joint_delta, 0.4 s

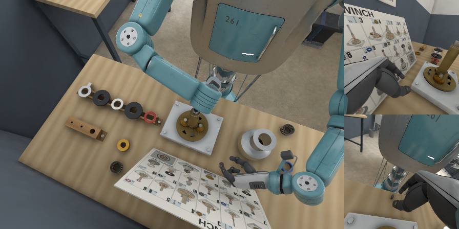R joints 70 16 -84 92 104 -97 -79, 301 -51 106, -7 -20 -98, -94 33 0, 14, tips 15 26 125, 15 67 125, 7 43 74. L joints 51 28 -45 63 100 -66 -14, 521 112 96, -45 -56 -70, -80 60 2, 14, tips 15 -26 124, 15 -67 126, 7 -44 74. Torso joints 368. Base. Camera 643 -20 725, -32 -17 -93, -39 92 -4

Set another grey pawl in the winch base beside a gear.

R507359357399477445391501t500500500i500500500m500500500 L500500500500500500500501t500500500i500500500m500500500 B500500500
